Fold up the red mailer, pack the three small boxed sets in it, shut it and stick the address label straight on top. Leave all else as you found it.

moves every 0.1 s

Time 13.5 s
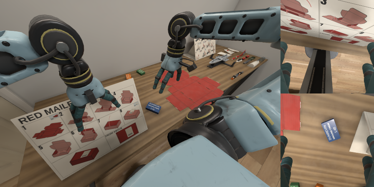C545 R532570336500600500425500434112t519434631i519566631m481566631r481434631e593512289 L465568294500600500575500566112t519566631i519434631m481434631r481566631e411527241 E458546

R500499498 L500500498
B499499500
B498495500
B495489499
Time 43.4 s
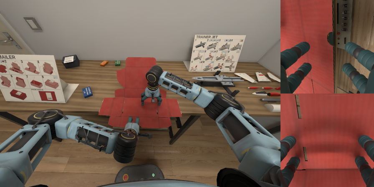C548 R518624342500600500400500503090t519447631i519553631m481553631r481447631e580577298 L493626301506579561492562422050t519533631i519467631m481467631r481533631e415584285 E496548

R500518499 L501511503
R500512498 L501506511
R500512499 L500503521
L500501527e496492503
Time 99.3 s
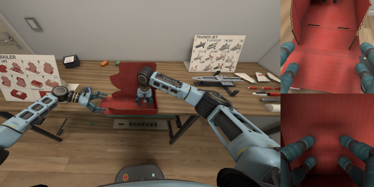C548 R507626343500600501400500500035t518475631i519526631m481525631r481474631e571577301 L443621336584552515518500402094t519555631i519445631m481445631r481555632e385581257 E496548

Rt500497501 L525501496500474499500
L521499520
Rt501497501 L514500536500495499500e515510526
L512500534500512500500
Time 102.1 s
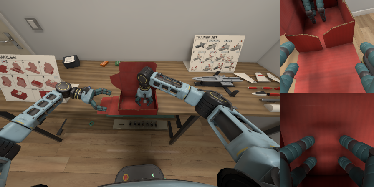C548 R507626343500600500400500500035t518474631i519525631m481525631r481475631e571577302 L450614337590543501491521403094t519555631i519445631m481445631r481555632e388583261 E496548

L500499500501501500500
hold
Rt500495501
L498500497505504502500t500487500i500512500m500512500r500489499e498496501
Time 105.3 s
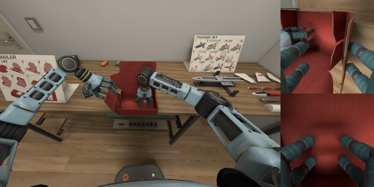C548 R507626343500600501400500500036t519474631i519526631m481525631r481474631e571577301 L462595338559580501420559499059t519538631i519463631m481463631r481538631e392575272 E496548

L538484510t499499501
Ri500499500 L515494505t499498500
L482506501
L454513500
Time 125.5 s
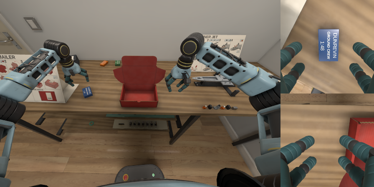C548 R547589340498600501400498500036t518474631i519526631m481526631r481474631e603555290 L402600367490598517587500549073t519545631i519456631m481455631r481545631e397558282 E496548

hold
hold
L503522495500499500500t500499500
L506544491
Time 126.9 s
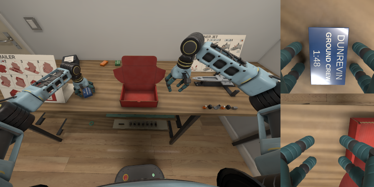C548 R547589340498600501400498500036t518474631i519526631m481526631r481474631e603555290 L403625366490598517587500550072t519544631i519456631m481455631r481545631e398567281 E496548

hold
Lt500488500i500512500m500512500r500488500
Lt500498500i500503500m500503500r500497500
Lt500493499i500510499m500510499r500490499
Lt500488497i500520496m500519496r500482496
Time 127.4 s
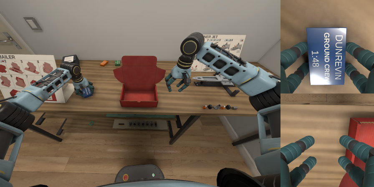C548 R547589340498600501400498500036t518474631i519526631m481526631r481474631e603555290 L403625366490598517587500550051t519533631i519466631m481466631r481533631e398567280 E496548

Lt500484496i500524494m500524494r500477494
hold
Lt500486497i500523494r500479495
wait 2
L500492498
L501484498
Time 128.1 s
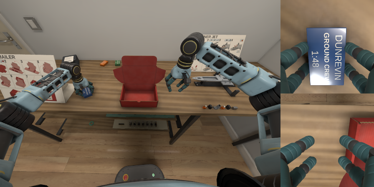C548 R547589340498600501400498500036t518474631i519526631m481526631r481474631e603555290 L403625366490598517587500550048t519531630i519467631m481467631r481532631e397567280 E496548

L501471497
L502461496
L502454496
L503454495
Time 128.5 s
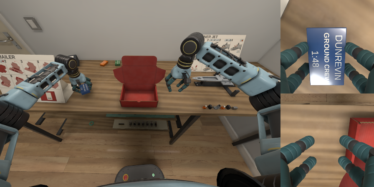C548 R547589340498600501400498500036t518474631i519526631m481526631r481474631e603555290 L403614365490598518587500550048t519531630i519467631m481467631r481532631e396564280 E496548

L502466496
hold
hold
L500498499
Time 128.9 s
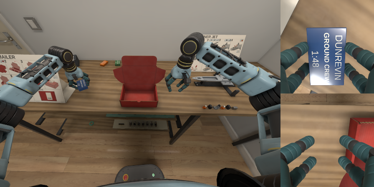C548 R547589340498600501400498500036t518474631i519526631m481526631r481474631e603555290 L404605365490598517587500550048t519531630i519467631m481467631r481532631e395561280 E496548

hold
hold
L521494491500512500500
L541489483500524500500e493498493
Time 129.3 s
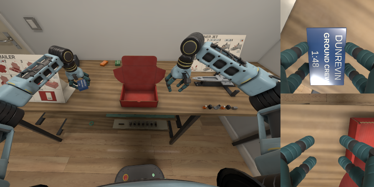C548 R547589340498600501400498500036t518474631i519526631m481526631r481474631e603555290 L407604364491598518590500544048t519531630i519467631m481467631r481532631e395561280 E496548

L558485477500533500500
L563484475500536500500
L564485476500538499500
L565486477499538499500
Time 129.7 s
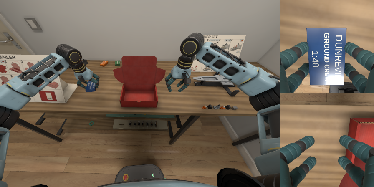C548 R547589340498600501400498500036t518474631i519526631m481526631r481474631e603555290 L427600356499598521600501504048t519531630i519467631m481467631r481532631e393561278 E496548

L565488479499538499500
L566488480499538499500e514498513
L567489481500538499500e518498516
L568490483500538499500e523498519
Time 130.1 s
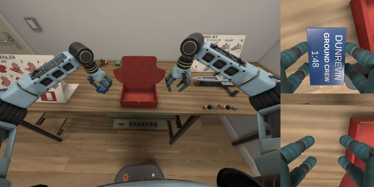C548 R547589340498600501400498500036t518474631i519526631m481526631r481474631e603555290 L449596350507598519592501462048t519531630i519467631m481467631r481532631e397561281 E496548

L568493485500538500500e529499522
L569495488499538500500e532498522
L569498491499537500500
L569500494500537499500
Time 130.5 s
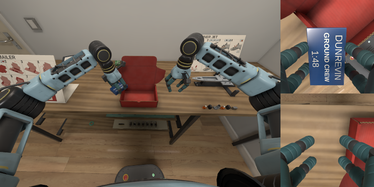C548 R547589340498600501400498500036t518474631i519526631m481526631r481474631e603555290 L472595346514598513567500426048t519531630i519467631m481467631r481532631e407560289 E496548

L568503498500537499500
L568506501500538499500
L566511507500538499500
L564517513501537499500
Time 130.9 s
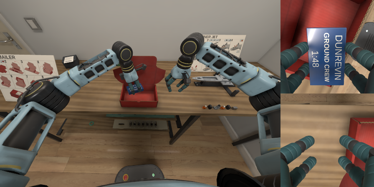C548 R547589340498600501400498500036t518474631i519526631m481526631r481474631e603555290 L495597347518598505529499404048t519531630i519467631m481467631r481532631e425560296 E496548

L556526517501533499500
L545534517501528499500
L528541512501518499500
L513546506502509499500
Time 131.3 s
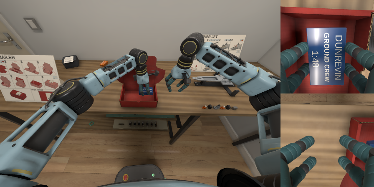C548 R547589340498600501400498500036t518474631i519526631m481526631r481474631e603555290 L509607352519598498501498400048t519531630i519467631m481467631r481532631e445561298 E496548

L502546502502503499500
L498542500e502517497
L498532499
L499522499
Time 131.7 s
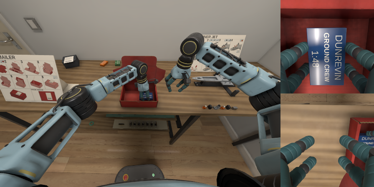C548 R547589340498600501400498500036t518474631i519526631m481526631r481474631e603555290 L510622353520598499498500400048t519531630i519467631m481467631r481532631e447567296 E496548

L499512499
hold
hold
hold
hold
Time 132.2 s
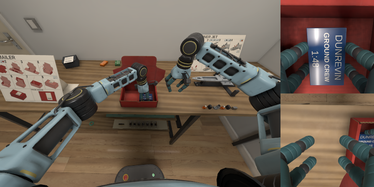C548 R547589340498600501400498500036t518474631i519526631m481526631r481474631e603555290 L510625353520598500498500400048t519531630i519467631m481467631r481532631e447568296 E496548

hold
hold
L498499499
L497499498
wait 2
L499499499
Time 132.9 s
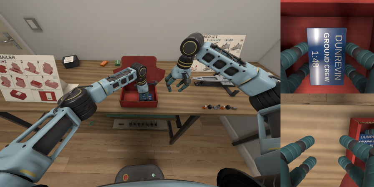C548 R547589340498600501400498500036t518474631i519526631m481526631r481474631e603555290 L509625353520598500498500400048t519531630i519467631m481467631r481532631e446568296 E496548

hold
hold
Lt500493499i500512498m500511498r500489498
Lt500501500i500501500m500501500r500501500
Lt500502500i500498500m500498500r500502500
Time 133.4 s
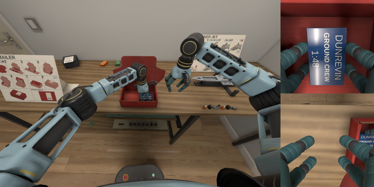C548 R547589340498600501400498500036t518474631i519526631m481526631r481474631e603555290 L510625353520598500498500400051t519533630i519466631m481466631r481534631e446568296 E496548

Lt500504500i500496500m500496500r500504500
Lt500509500i500491500m500491500r500508500
Lt500510500i500491500m500491500r500509500
Lt500506500i500495500m500495500r500506500
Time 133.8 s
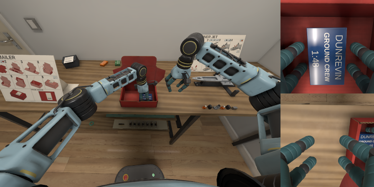C548 R547589340498600501400498500036t518474631i519526631m481526631r481474631e603555290 L510625353520598500498500400068t519542630i519458631m481458631r481541631e446568296 E496548

Li500499500
hold
Lt500499501
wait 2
L499487498
L499474498
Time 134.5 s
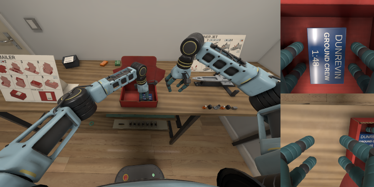C548 R547589340498600501400498500036t518474631i519526631m481526631r481474631e603555290 L510623353520598500498500400068t519542631i519458631m481458631r481542631e446568296 E496548

L499460498
L499453499
L500448499
L499449499
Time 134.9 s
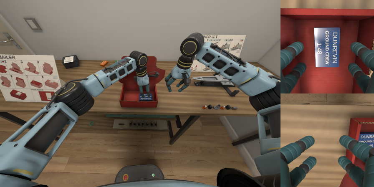C548 R547589340498600501400498500036t518474631i519526631m481526631r481474631e603555290 L510607353520598500498500400068t519542631i519458631m481458631r481542631e445562297 E496548

L499463498
L499480498
hold
hold
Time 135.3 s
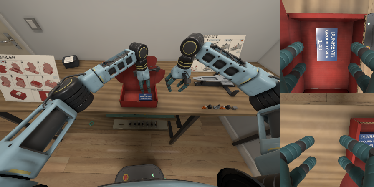C548 R547589340498600501400498500036t518474631i519526631m481526631r481474631e603555290 L510600353520598500498500400068t519542631i519458631m481458631r481542631e446558298 E496548

hold
L479492498500491498500e475498501
L458485497501483496500
L441479497501476494500
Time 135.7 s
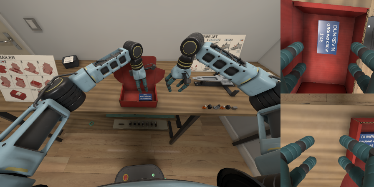C548 R547589340498600501400498500036t518474631i519526631m481526631r481474631e602555290 L502597353522597503510501400068t519542631i519458631m481458631r481542631e438557298 E496548

L435479496501474493500
L434480496501473493500
L435482496501473493500
L435483497502473494500
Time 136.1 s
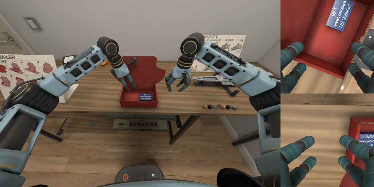C548 R547589340498600501400498500036t518474631i519526631m481526631r481474631e603555290 L481591352528595513539501408068t519542631i519458631m481458631r481542631e416560293 E496548

L435484497502473494500e448500473
L435485497503473494500
L435485497503473494500
L435486497504473495500
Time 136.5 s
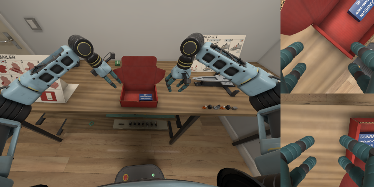C548 R547590340498600501400498500036t518474631i519526631m481526631r481474631e603555290 L460586352529592526566500425068t519542631i519458631m481458631r481542631e399560283 E496548

L435486497504473496500
L435486498505473496500
L436487498505473496500
L436488498505473497500
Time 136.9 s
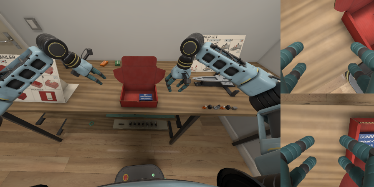C548 R547590340498600501400498500036t518474631i519526631m481526631r481474631e603555290 L440582352525589538584500446068t519542631i519458631m481458631r481542631e387560271 E496548

L437488498506473498500e477494466
L437489497506473498500e480493467
L437488497507473499500e483493469
L437489498506473499500e486493472
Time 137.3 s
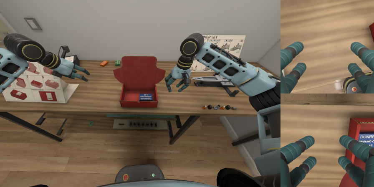C548 R547590340498600501400498500036t518474631i519526631m481526631r481474631e603555290 L416578352512585551598500478068t519542631i519458631m481458631r481542631e380558260 E496548

L440489498506475499500
L457492499504482500500
hold
hold
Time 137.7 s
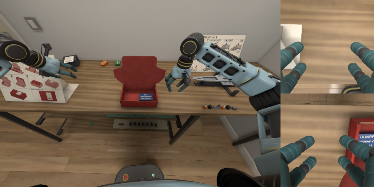C548 R547589340498600501400498500036t518474631i519526631m481526631r481474631e603555290 L402575352502583556600500498068t519542631i519458631m481458631r481542631e377556253 E496548

hold
hold
hold
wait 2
L502499499
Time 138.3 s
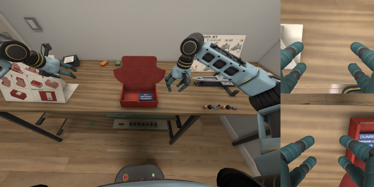C548 R547589340498600501400498500036t518474631i519526631m481526631r481474631e603555290 L402575352501583556600500498068t519542631i519458631m481458631r481542631e377556253 E496548

hold
hold
hold
hold
B500502495
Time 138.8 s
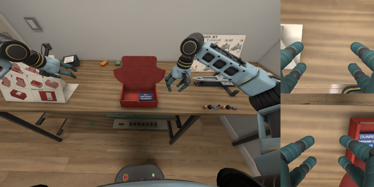C548 R547589340498600501400498500036t518474631i519526631m481526631r481474631e603555290 L403575352501583556600500498068t519542631i519458631m481458631r481542631e377556253 E496548

B501507486
B501512475
B502517465
B503521456
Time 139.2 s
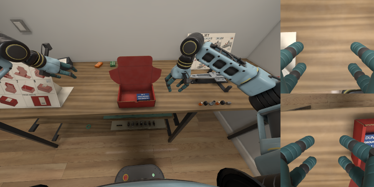C548 R547589340498600501400498500036t518474631i519526631m481526631r481474631e603555292 L403575352501583556600500498068t519542631i519458631m481458631r481542631e377556252 E496548

B504525447
L500500499 B504528439
B504532432
B505535427
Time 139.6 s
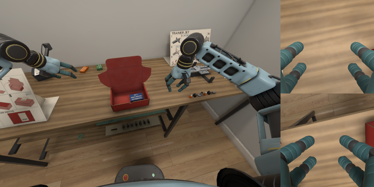C548 R547589340498600501400498500036t518474631i519526631m481526631r481474631e603555293 L403575352501583556600500498068t519542631i519458631m481458631r481542631e378556250 E496548

B506537422
B506538419
B506539417
R501500499 B507539416
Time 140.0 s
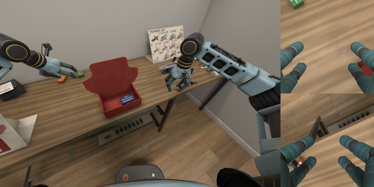C548 R547589340498600501400498500036t518474631i519526631m481526631r481474631e603555290 L403575352501583556600500498068t519542631i519458631m481458631r481542631e377556254 E496548

B507539417
B506538419
B505536423
L501499498501500500500 B505534427
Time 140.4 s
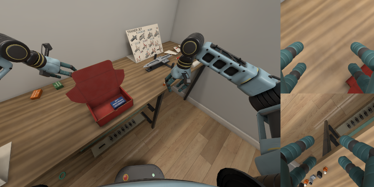C548 R547589340498600501400498500036t518474631i519526631m481526631r481474631e603555293 L403575352501583556600500498068t519542631i519458631m481458631r481542631e378556250 E496548

B505531433
B504528440
B503524449
B503520458
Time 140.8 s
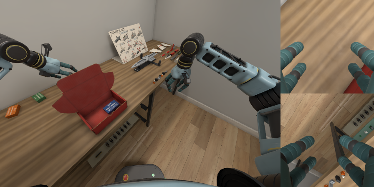C548 R547589340498600501400498500036t518474631i519526631m481526631r481474631e603555292 L403575352501582557600500498068t519542631i519458631m481458631r481542631e378556251 E496548

B502515467
B501511477
B500506488
hold
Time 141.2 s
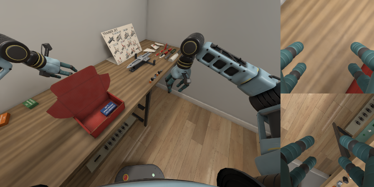C548 R547589340498600501400498500036t518474631i519526631m481526631r481474631e604555290 L403575352501582557600500498068t519542631i519458631m481458631r481542631e377556253 E496548

L501499499
hold
hold
hold
hold
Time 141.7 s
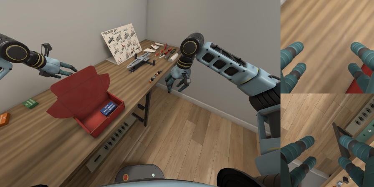C548 R547589340498600501400498500036t518474631i519526631m481526631r481474631e603555290 L403575352501582557600500498068t519542631i519458631m481458631r481542631e377556253 E496548

L479506495500492500500t500497500i500505500m500506500r500494500
L458513491500484500500t500486499i500521498m500522498r500478498
L441518487500478500500t500494500i500509500m500510500r500490500
L436520486500476500500t500501500i500498500m500497500r500503500
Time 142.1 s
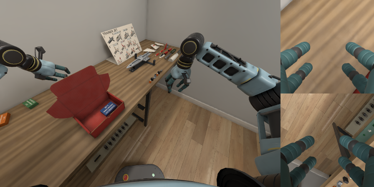C548 R547589340498600501400498500036t518474631i519526631m481526631r481474631e603555290 L394578351495582557600500508051t519534631i519467631m481468631r481532631e375556248 E496548

L435520486500476501500r500510501
L435520487500475501500
L435520487500475501500
L436520487501475501500
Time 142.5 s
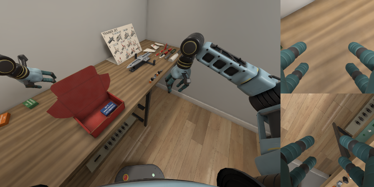C548 R547589340498600501400498500036t518474631i519526631m481526631r481474631e603555290 L372585347480582553593500536060t519538631i519462631m481462631r481538631e374555242 E496548

L436520487501475501500
L436520487500475501500
L435520487500475501500
L435520487500475501500
